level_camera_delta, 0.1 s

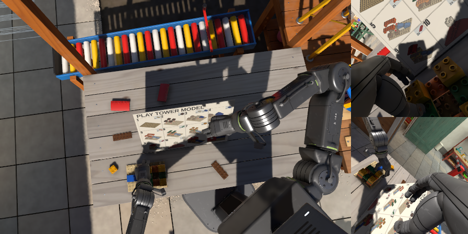R 151 785 84, 0 100 0, -99 0 -13, 42, tips 13 12 104, 20 67 106, 6 66 105, -8 34 55, -18 33 50. L -115 1101 -57, 0 100 3, 17 3 -99, 43, tips 13 -12 104, 21 -67 105, 6 -67 105, -8 -33 53, -18 -32 47. Base. Camera 1933, 1 98 17, 100 -1 0

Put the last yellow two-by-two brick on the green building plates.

R500500500500500500499t500500500m500500500r500501499l500500500 L497488500500499500499t500500500m500500500r500499503l500500501 B500500500
